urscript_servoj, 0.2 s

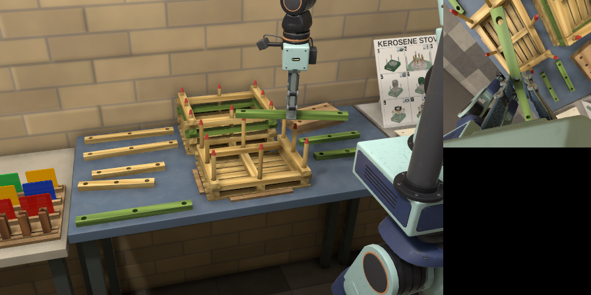R joints -16 15 22 124 -9 43 -27, 341 219 218, 0 -1 -100, 95 -32 1, 23. Torso joints 399. Base. Camera -641 627 726, 84 -19 -51, -22 -97 -1
servoj([-0.2797, 0.2646, 0.3808, 2.1569, -0.1610, 0.7496, -0.4744])
rq_move(212)
set_torso([0.399])
set_base([0.000, 0.000, 0.0000])

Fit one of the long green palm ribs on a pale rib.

servoj([-0.3551, 0.2898, 0.4376, 2.1269, -0.1851, 0.7587, -0.4871])
rq_move(255)
